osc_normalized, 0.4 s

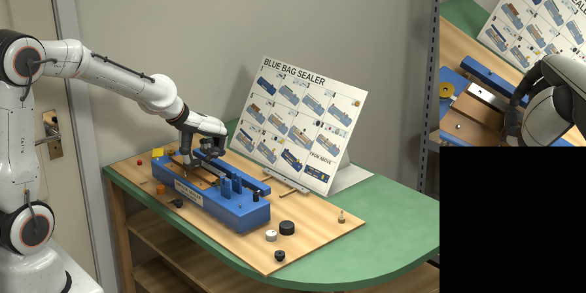R 615 100 81, 3 0 -100, 100 -1 3, 3, tips 24 48 155, 26 81 157, 9 64 91, -15 60 81, -31 59 74. Base. Camera -321 -1293 960, 52 73 -44, 80 -60 -5

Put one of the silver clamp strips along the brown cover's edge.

[0.000, 0.000, 0.000, 0.000, 0.000, 0.000, 0.92, -0.005, -0.044, 0.013, -0.006, 0.043, 0.015, 0.000, 0.000, 0.000, 0.000, 0.000, 0.000, 0.000, 0.000, 0.000, 0.000, 0.000, 0.000]
